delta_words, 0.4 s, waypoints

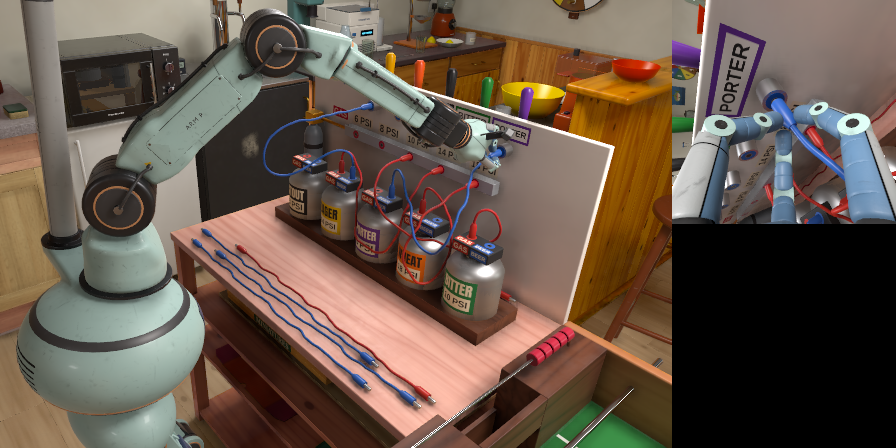R 362 463 1218, 64 47 61, -42 87 -24, 15, tips 0 -9 142, 17 10 145, -15 8 145. Base. Camera 844, 1 47 88, 100 -3 0

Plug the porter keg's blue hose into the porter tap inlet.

R left 6 down 3 near 6 tipaway 7 cw 1 tipright 2 close 1t500497500i498500500m500500500 B500500500
